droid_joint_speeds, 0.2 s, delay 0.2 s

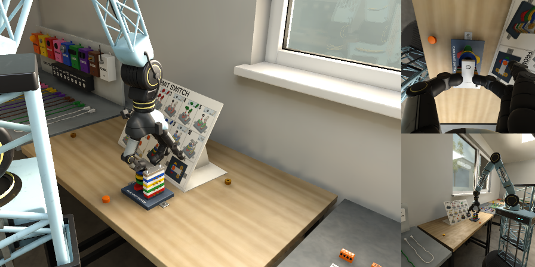R joints 65 20 3 137 -6 22 10, 260 -389 108, -1 -3 -100, 40 -92 2, 18, tips 0 -23 158, 30 95 176, 0 18 160, -30 106 172. Torso joints 550. Camera -610 -166 636, 83 -37 -43, -39 -92 3

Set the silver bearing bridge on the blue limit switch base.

[0.00, 0.00, 0.00, 0.00, 0.00, 0.00, 0.00, 0.98, 0.000, 0.000, 0.000, 0.000, 0.000, 0.000, 0.000, 0.000, 0.000, 0.000, 0.000, 0.000, 0.000]
